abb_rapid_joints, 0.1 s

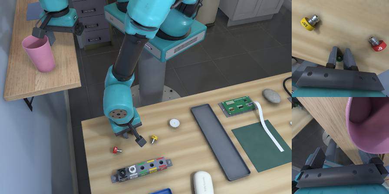R joints -45 45 100 -19 50 15, 510 146 272, 0 0 -100, 70 -72 0, 94. L joints 21 42 123 -56 26 -72, 475 421 19, -15 0 -99, 95 -28 -14, 20. Camera 702 786 717, -41 -50 -76, -77 63 0
T_ROB_R: MoveAbsJ [-44.6,45.3,100.4,-18.5,50.1,14.5], vmax, fine, tool0;
T_ROB_R: g_MoveTo 94.0;
T_ROB_L: MoveAbsJ [21.3,42.3,123.3,-56.4,26.5,-72.2], vmax, fine, tool0;
T_ROB_L: g_MoveTo 20.2;

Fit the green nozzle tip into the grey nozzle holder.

T_ROB_L: MoveAbsJ [21.1,41.9,123.4,-55.8,26.7,-72.6], vmax, fine, tool0;
T_ROB_L: g_MoveTo 0.0;
